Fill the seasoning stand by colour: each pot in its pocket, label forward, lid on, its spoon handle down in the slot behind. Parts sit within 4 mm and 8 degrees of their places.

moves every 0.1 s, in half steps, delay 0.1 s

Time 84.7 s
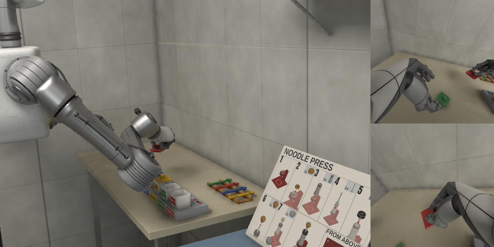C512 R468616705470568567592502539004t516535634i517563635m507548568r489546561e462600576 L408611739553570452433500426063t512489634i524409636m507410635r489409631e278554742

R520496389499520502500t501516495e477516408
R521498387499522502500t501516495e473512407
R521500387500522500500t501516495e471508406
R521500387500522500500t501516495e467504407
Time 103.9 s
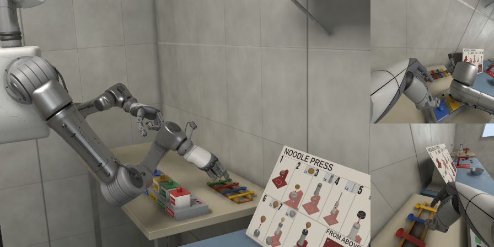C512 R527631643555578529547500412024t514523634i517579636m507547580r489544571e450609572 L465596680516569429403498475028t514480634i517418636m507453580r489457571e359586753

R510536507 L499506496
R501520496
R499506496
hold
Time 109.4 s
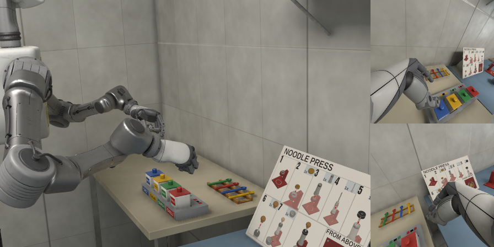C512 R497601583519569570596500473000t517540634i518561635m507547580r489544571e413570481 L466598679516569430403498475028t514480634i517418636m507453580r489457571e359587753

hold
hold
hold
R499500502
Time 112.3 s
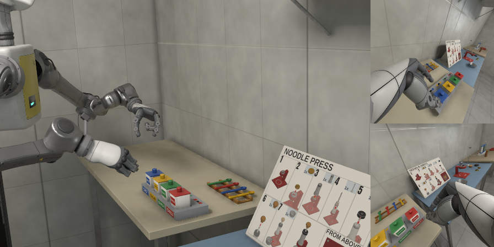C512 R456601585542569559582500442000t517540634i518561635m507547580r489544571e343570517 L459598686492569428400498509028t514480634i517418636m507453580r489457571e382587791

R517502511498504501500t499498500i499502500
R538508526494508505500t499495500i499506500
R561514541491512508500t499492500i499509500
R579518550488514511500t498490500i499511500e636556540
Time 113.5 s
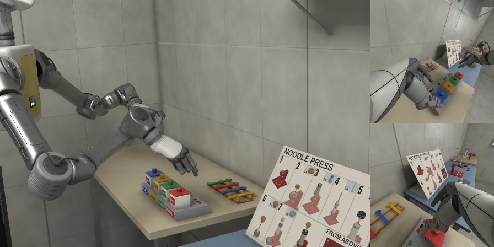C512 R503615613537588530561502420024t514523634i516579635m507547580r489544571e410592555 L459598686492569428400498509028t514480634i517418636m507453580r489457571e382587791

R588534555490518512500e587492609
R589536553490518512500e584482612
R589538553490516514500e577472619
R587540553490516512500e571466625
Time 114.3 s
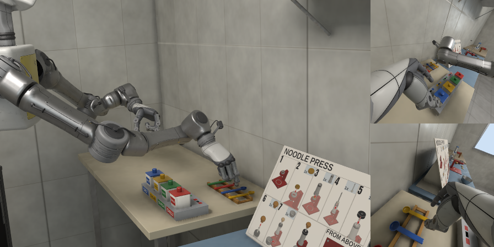C512 R535632633525596512543500410024t514523634i516579635m507547580r489544571e436583598 L459598686492569428400498509028t514480634i517418636m507453580r489457571e382587791

R501522496
R497508495
hold
hold
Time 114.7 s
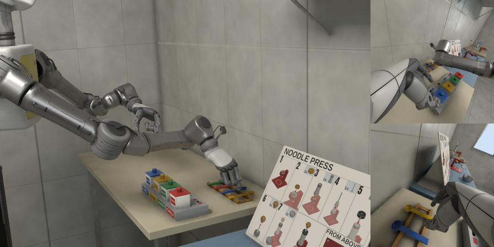C512 R536636634525596511542500409024t514523634i516579635m507547580r489544571e437582604 L459598686492569428400498509028t514480634i517418636m507453580r489457571e382587791

hold
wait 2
R497500495
hold
R497498497
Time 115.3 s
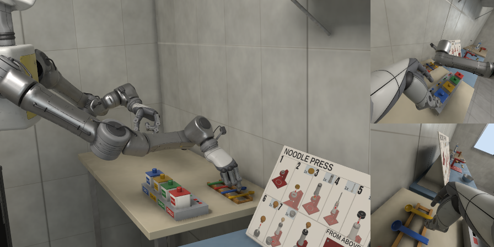C512 R536637633525596512542500409024t514523634i516579635m507547580r489544571e437582603 L459598686492569428400498509028t514480634i517418636m507453580r489457571e382587791

hold
hold
R502508501t501505500i500497500
R508518502t501507500i500495500
R510520503
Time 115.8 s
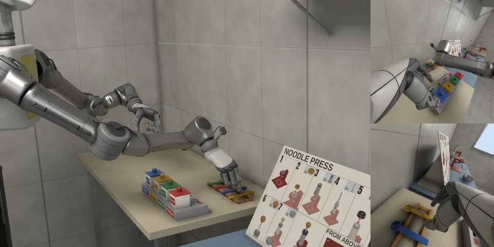C512 R536638633525596512542500409023t514524634i516578635m507547580r489544571e437582604 L459598686492569428400498509028t514480634i517418636m507453580r489457571e382587791

R510520503t501505500i500495500
R506526502t501504500i500495500
R502528499t501504500i500495500
R498518499t501504500i500495500
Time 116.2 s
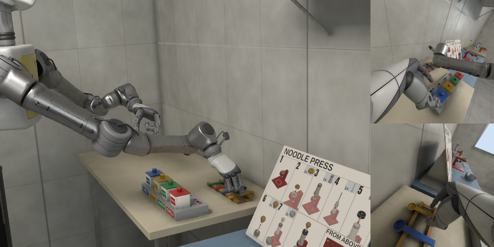C512 R539644634525596511542500409011t515532634i517571636m507547580r489544571e437582611 L459598686492569428400498509028t514480634i517418636m507453580r489457571e382587791

Rt501504500i500495500
Rt501504500i500495500
R497498497t501504500i501495500
Ri500496500
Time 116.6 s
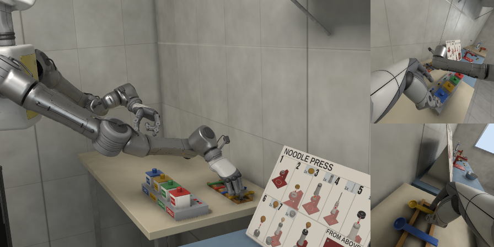C512 R539646634525596512542500409004t516536634i517566636m507547580r489544571e437582612 L459598686492569428400498509028t514480634i517418636m507453580r489457571e382587791

Rt501505498i501494498m500500499
R496494499t501510497i502490497m500500497r500500497 L501498498t500501500i500502500
R494480500501500498500t501514495i502486495m500500496 L510498495505496506500t500498500i499506500
R487462502503498497500t501514495i502487495r500500497 L524496488507492512500t501494501
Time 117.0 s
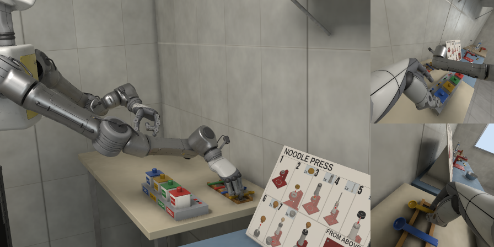C512 R539645635525596512542500409000t517539634i518562635m507547578r489544569e437582610 L459598686492569428400497509028t513480634i517419636m507453580r489457571e384586790

R469454507509494490500t501514495m500500497r500500497 L541496483511486520500t501496500i500506500
R450452514514490481500t501513496m500500497r500500497e468540411 L554498479515482525500t501496500
R434460518518486476500t501513496m500500497r500500497e454548409 L561498476517482528500i500503499
R429468521519484472500t501513496m500500497r500501497e446548421 L564498475517480528500t501493499i501508498m500500499r500500499
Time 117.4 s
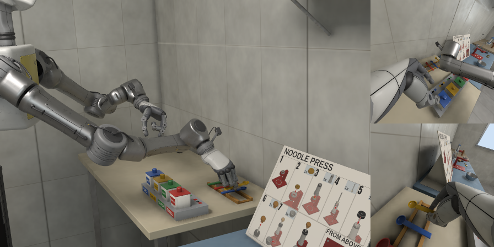C512 R533637637532593518545501411000t517539634i517562635m507547575r490544566e433587598 L467598683488573432401484500020t514476634i516425636m507453580r489457571e395584785

R428472525521484473500t501513496m500500497r500501497e442546435 L565498478514480529500t500498500i499500500m500500501r500500501
R428474525521484473500t501513496m500500497r500501497e442542443 L564502479514480531500t500498500i500502500r500500501
R430474525521486473500t501513496m500500497e442538449 L564502479514480531500t500501501i500497501m500500501r500500501
R430476525521486473500t501514496m500500497r500501498e441536453 L564504479512480531500i500498500
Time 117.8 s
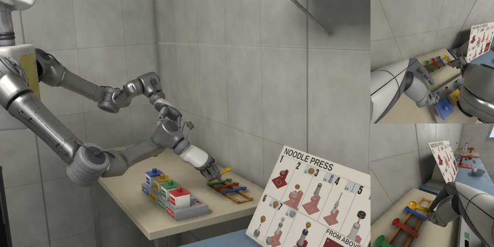C512 R519630642547581534556503417000t517539634i517562635m507547571r489545562e421597583 L481599679480575438409462483015t515472634i516428635m507453580r489457571e413577773

R427476527521484473500t501514496m500501498e440534457 L564506479512480531500
R430476525521484473500t501514496m500501498r499502499e440530462 L564508479510480530500
R436478525518486474500t501513495e445526469 L564508479508480529500
R445480523515486477500t501513495 L566510482507480531500
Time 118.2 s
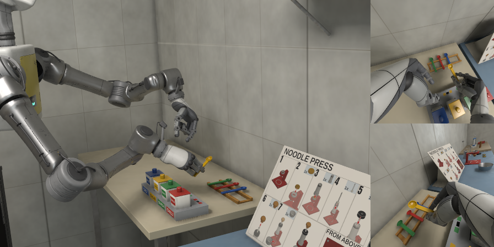C512 R503623649558563552565502424000t517539634i517562635m507548568r489546560e405606572 L497601674469574439426442466017t515472635i517426635m507453580r489457572e430566754

R469486526511490484500t501513495 L564512481505480531500
R493492525507494492500t501513496 L557518477504480530500
R501496517t501513496 L525536466504484522500
R500498506502500499500t501513496 L492550458504488514500
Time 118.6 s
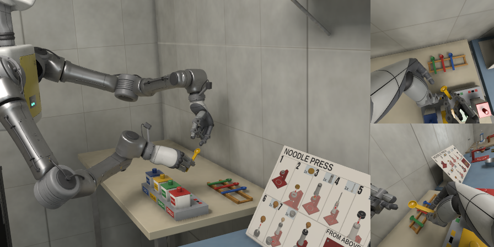C512 R498620653560554559570500428000t517539634i517562635m507548567r488547560e401608571 L509603670461567437445428457017t515472635i517426635m507453580r489457572e437559738

Rt501513496 L477546464
R496496501t501513496 L478530477
Rt501513496 L484514491
Rt501513496 L492504500500500500500
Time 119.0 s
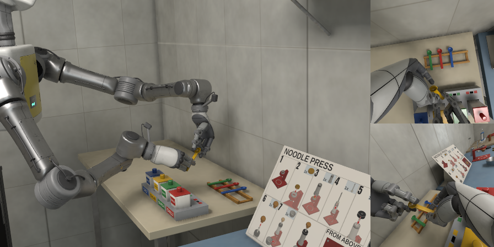C512 R499620654561553560570501428000t517539634i517562635m507548567r488547560e401608572 L506613662460566436452426453017t515472635i517426635m507453580r489457572e437563731

Rt501513496
Rt501513496
Rt501513495
Rt501513495
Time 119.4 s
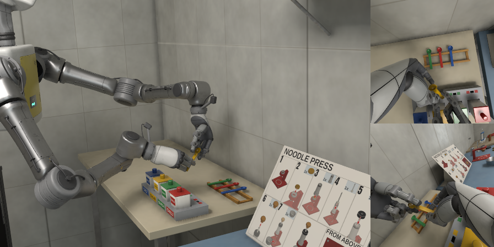C512 R499620654561553560570501428000t517539634i517562635m507548567r488547560e401608572 L506613662460566436453426453017t515472635i517426635m507453580r489457572e437563731

Rt501513496 L497496503
R499496504t501513496 L496496505
Rt501513496
Rt501513496
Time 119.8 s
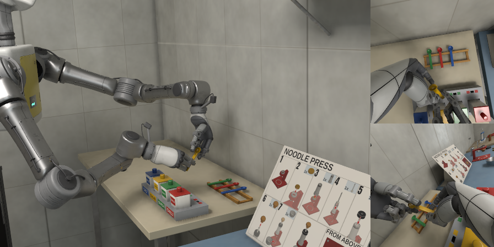C512 R499620654561553560570501428000t517539634i517562635m507548567r488547560e401608572 L506613662460566436453426453017t515472635i517426635m507453580r489457572e437563731

Rt501513496 L498498501
Rt501513496
Rt501513496 L496498499498500499500t501495499i500502500
Rt501513496 L494498498494498500500t501493500i500504500
Rt501513496 L492498498492498500500
Rt501513496 L492500498494498500500i500504500
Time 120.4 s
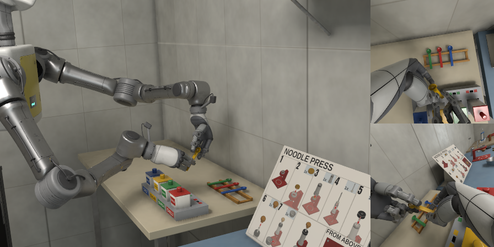C512 R499620654561553560570501428000t517539634i517562635m507548567r488547560e401608572 L505613662461564434453424454010t516467634i517429635m507453580r489457572e436565732

Rt501513495 L494500498496498501500t501495500i500504500
Rt501513495 Lt501495500i500504500
Rt501513496 Lt501495500i500504500
Rt501513496 Lt501495500i500504500
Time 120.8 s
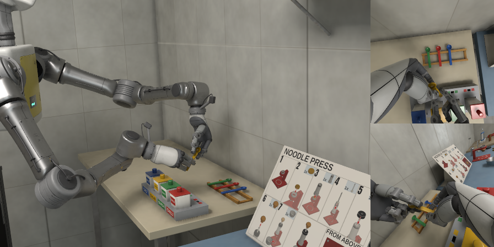C512 R499620654561553560570501428000t517539634i517562635m507548567r488547560e401608572 L505613661461562432454423456004t516463635i517433635m507453580r489457572e435565733

Rt501513496 L498496501t501495500i500505500
Rt501513496 Lt501495500i501505500
Rt501513496 Lt501496500i501505500
Rt501513496 Lt500497499i500503499
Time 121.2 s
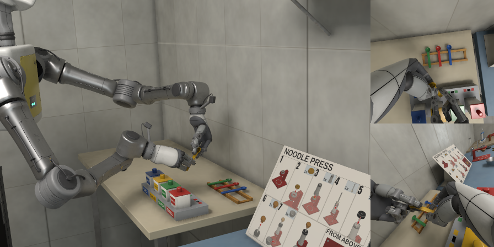C512 R499620654561553560570501428000t517539634i517562635m507548567r488547560e401608572 L505613661461562432454423456000t517457635i517437636m507453580r489457572e436565733

Rt501513496 Lt501492497i501508497m500500498r500499498
Rt500507498i501493498 Lt501487495i502513495m500500496r500500497
R496500501t500501500i500499500 Lt501487495r500500497
R496500499t500499500i500501500 Lt501487496m500500497r500500497
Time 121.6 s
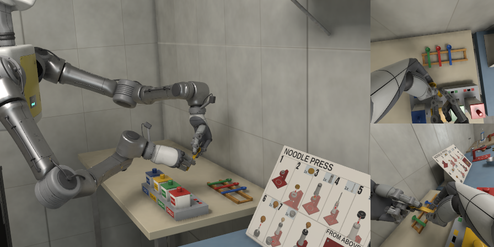C512 R499620654561553560570501428001t517539634i517563635m507548567r488547560e401608572 L505613661461562432454423456000t517456634i517439635m507453577r489457569e436565733

R496500499 Lt501488496m500500497r500500497
R490500491t500499500i500501500 L501492504501500498500t501488496i502512496m500500497r500500497
R477502479i500501500e485496475 L505484512504502495500t501488496m500500497r500499497
R466494459t499496500i499504500e476492455 L501482511507504490500t501489496m500500497r500499497
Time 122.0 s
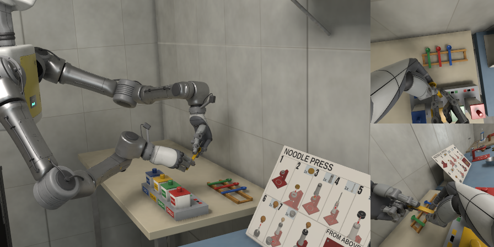C512 R497621652561553559570501428003t516537634i517564635m507548567r488547560e399608570 L506612662462564433452424455000t517456634i517439635m507453574r489456565e436564733

R464474437t499492500i499508500m500499505r500498505e473484438 L488492499513506483500t501489496m500500497r500499497
R469456422t498489500i499511500m500499504r501497507e473474427 L476502489517508478500t501489496m500500497r500499497
R478442418t498489500i499511500m500499508r501497507e478466425 L473504486520510475500t501488496i502511496m500500497
R483436418i500507500m500500505r500499506e483456424 L473506486520512475500t501488496m500499497r500499498
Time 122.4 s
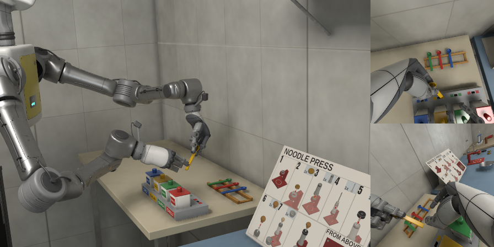C512 R490613636560553560570501428019t515526634i516575635m507547573r489544567e393603555 L503612661469577444439439450000t517456634i517439635m507452570r489455561e435566736

R485436416m499500507e482450422 L471508485520510475500t501488496r500499499
R484438414r500500503e475446422 L471506485520510475500t501489496
R482438413e471438421 L469506485521510473500t501489496
R481446415m500500502e466436425 L471506485521510473500t501489496
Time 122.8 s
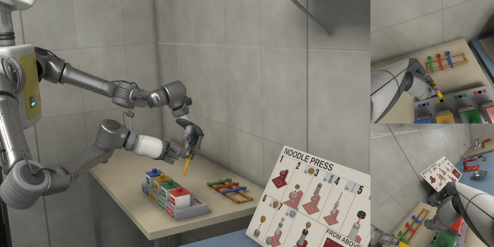C512 R487600618560553560570501428024t514523634i517579635m506547579r489544571e388591537 L498614658482589459425460447000t517456634i517439635m507451568r489454560e433568738

R484462420e461440434 L471508485520510475500t501488496
R487484438 L471506485520512475500t501488496
R493508467 L471508485520512475500e503500490
R497520491 L472508488520510475500
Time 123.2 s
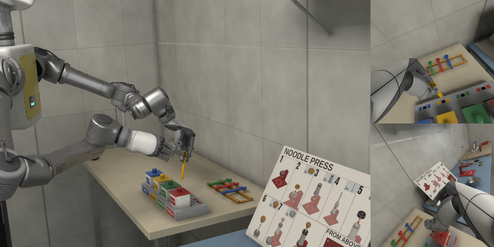C512 R485595604560553560570501429024t514522634i517579635m507547580r489543571e381582528 L493616655495596472416481449000t517456634i517439635m507451568r489454560e433569737

L474508488518508476500
L478512489514506481500
R498498501 L485520494509504490500
L492520500
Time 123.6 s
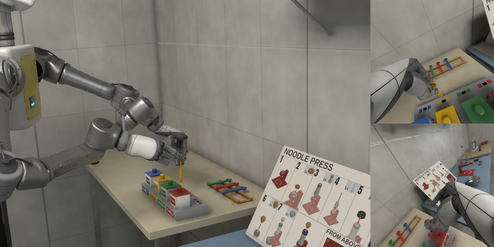C512 R485598604560553560570501428024t514522634i517579635m507547580r489543571e379583527 L489619653510598485412501453000t517456634i517439635m507451568r489454560e433571734

L498510501501502498500
hold
L498498501500500500500
hold
hold
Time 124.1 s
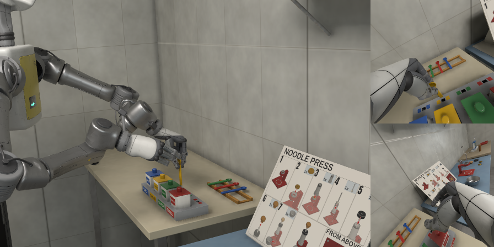C512 R485598604561553560570501428024t514522634i517579635m507547580r489543571e379583528 L489621653510598485411502454000t517456634i517439635m507451568r489454560e432572734

L496498501
L494500500498502499500
L490504499498504499500
L489504501498504499500
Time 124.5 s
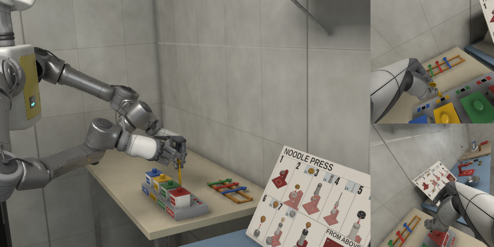C512 R485598604561553560570501428024t514522634i517579635m507547580r489543571e379583528 L488621653510598485411502454000t517456634i517439635m507451568r489454560e432572734

L490504499
L494506500
L498508501
L498508501
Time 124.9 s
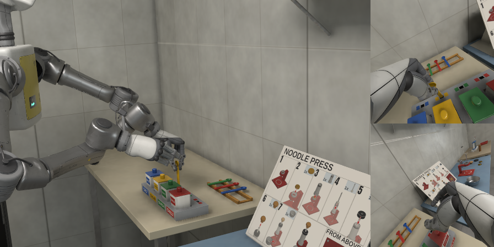C512 R485598604561553560570501428024t514522634i517579635m507547580r489543571e379583527 L487623652510598484410502456000t517456634i517439635m507451568r489454560e432573734

L498508501
L497508503e500498500
L497508503
L499508502501500498500
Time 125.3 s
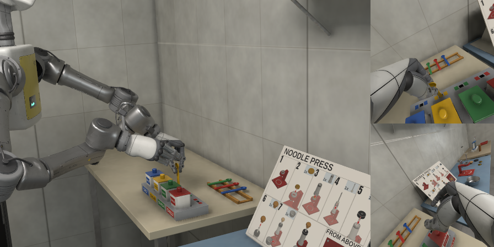C512 R485598604561553560570501428024t514522634i517579635m507547580r489543571e379583528 L487625652510598484410502456000t517456634i517439635m507451568r489454560e431574734

L499510502501500496500
L499508502502500494500
L498508501502500494500
L498508501502500494500
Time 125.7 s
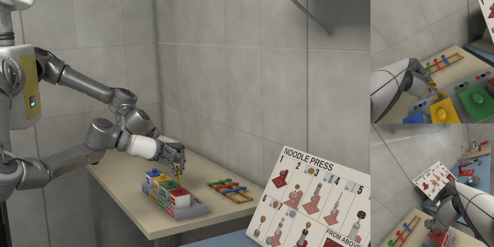C512 R485598604561553560570501428024t514522634i517579635m507547580r489543571e379583528 L487628652513598485411505456000t517456634i517439635m507451568r489454560e431575734

L499510504502500494500
L499510504
L499508502
hold
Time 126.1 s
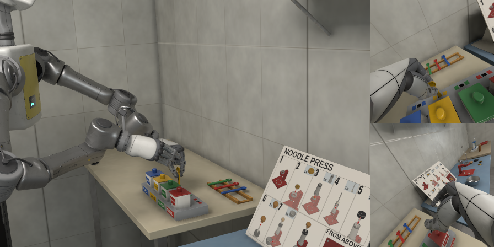C512 R485598604561553560570501428024t514522634i517579635m507547580r489543571e379583528 L487629653516598486411508456000t517456634i517439635m507451568r489454560e430576734

hold
L499498502
hold
L497500503
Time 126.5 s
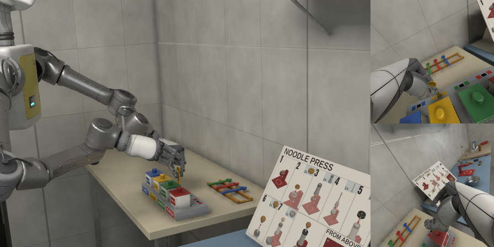C512 R485598604561553560570501428024t514522634i517579635m507547580r489543571e379583528 L488629652516598486411508456000t517456634i517439635m507451568r489454560e430576733

hold
hold
hold
Lt501494498i501506498
Lt500499500i500501500
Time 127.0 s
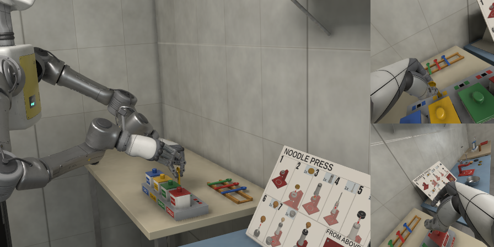C512 R485598604561553560570501428024t514522634i517579635m507547580r489543571e379583528 L487629653516598486411508456000t518456634i517439635m507451568r489454560e430576734

Lt500501500i500499500
hold
Lt500501500i500499500
Lt500501500
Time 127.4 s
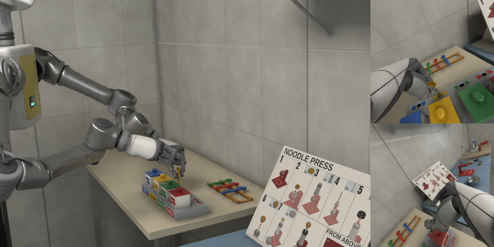C512 R485598604561553560570501428024t514522634i517579635m507547580r489543571e379583528 L487629653515598486411508456000t517457635i517437636m507451568r489454560e430576734

Lt499505500i499496500
Lt498511499i499492499m500502504r500502505
Lt498513500i499490500m500503505r500503507
Lt498513500i499489500m500501508r500503507
Lt498511500i500489500r500501506
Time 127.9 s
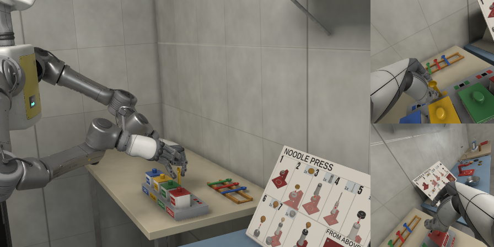C512 R485598604561553560570501428024t514522634i517579635m507547580r489543571e379583528 L487630653515598486411508456012t515469634i516428636m507454572r489456566e430576734

Lt499509500i500491500m500500504
Lt499508500i500495500m499500504
Lt499508500i500499500
Lt499508500r500500501
